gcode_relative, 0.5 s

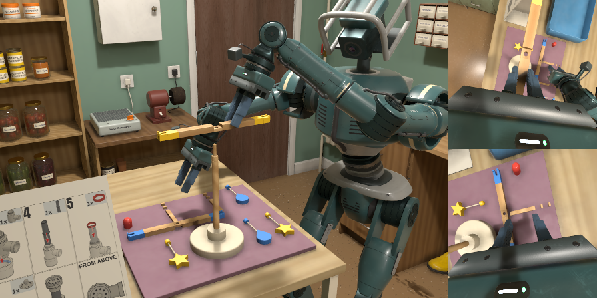R 567 -223 109, 48 -16 -86, -31 -95 0, 42. L 562 -22 344, 48 -14 -87, -29 -96 0, 19. Base. Camera 1216 650 639, -63 -68 -36, -73 68 -1

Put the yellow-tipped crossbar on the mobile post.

T1 G91 G1 X1.3 Y50.7 Z-27.4
T2 G91 G1 X2.2 Y6.4 Z-29.6 A0.0 B0.0 C0.0 S0.5
M100 (base) 0.1 0.3 0.0
